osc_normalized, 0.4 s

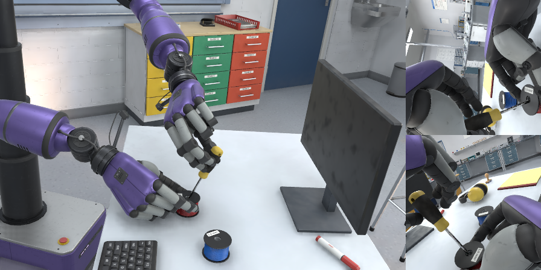R 858 -364 40, 73 43 -53, 55 -83 10, 33, tips 26 41 217, 26 123 219, 11 79 109, -18 75 98, -39 73 89. L 907 -337 174, 72 -29 -63, 17 96 -24, 41, tips 27 -51 216, 41 -117 219, 11 -119 218, -17 -71 113, -37 -69 102. Camera 1075 -1304 722, -18 88 -44, 97 23 8

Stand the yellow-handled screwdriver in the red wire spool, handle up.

[0.000, 0.000, 0.000, 0.000, 0.000, 0.000, 0.78, 0.000, 0.000, 0.000, 0.000, 0.000, 0.000, 0.000, 0.000, 0.000, 0.000, 0.000, 0.000, 0.000, 0.000, 0.000, 0.008, -0.005, -0.009, -0.006, 0.001, 0.001, 0.44, 0.000, 0.042, 0.006, 0.000, 0.000, 0.000, 0.000, 0.002, 0.006, 0.000, 0.002, 0.022, -0.004, 0.003, 0.021]
